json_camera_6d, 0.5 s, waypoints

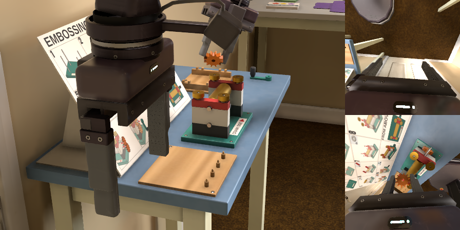R 92 -134 1117, -35 93 13, 90 30 31, 40. L -36 54 495, 3 92 39, -35 37 -86, 110. Base. Camera 484, -2 -92 -39
{"right": {"position": [0.092, -0.134, 1.117], "rotation": [-0.248, -0.231, 0.941, 0.901, 0.301, 0.311], "gripper": 0.040}, "left": {"position": [-0.036, 0.054, 0.495], "rotation": [0.935, 0.115, -0.337, -0.355, 0.374, -0.857], "gripper": 0.110}, "base": [0.000, 0.000, 0.000]}

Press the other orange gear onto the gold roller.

{"right": {"position": [0.142, -0.162, 1.201], "rotation": [0.057, 0.287, 0.956, 0.918, 0.362, -0.163], "gripper": 0.030}, "left": {"position": [-0.036, 0.053, 0.495], "rotation": [0.935, 0.115, -0.337, -0.355, 0.374, -0.857], "gripper": 0.110}, "base": [0.000, 0.000, 0.000]}
